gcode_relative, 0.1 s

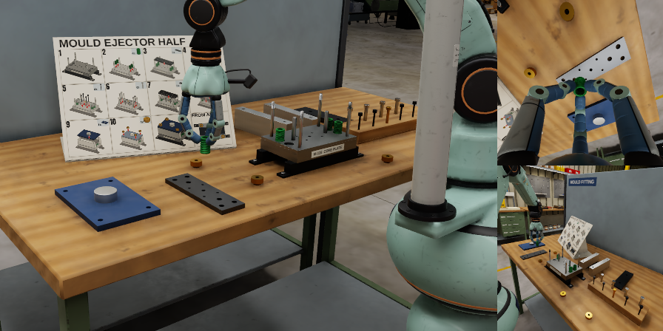R 389 322 1017, -1 0 -100, -48 88 1, 17, tips 0 -16 147, 14 8 146, -14 8 147. Base. Camera -540 973 1380, 72 -60 -35, -63 -78 4

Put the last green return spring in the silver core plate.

G91 G1 X0.1 Y-23.7 Z9.5 A-0.2 B0.0 C-2.7 S1.6
M100 (thumb) 0.0 1.7 -0.8
M100 (index) -2.0 -1.0 -1.0
M100 (middle) 1.8 -1.3 -1.1
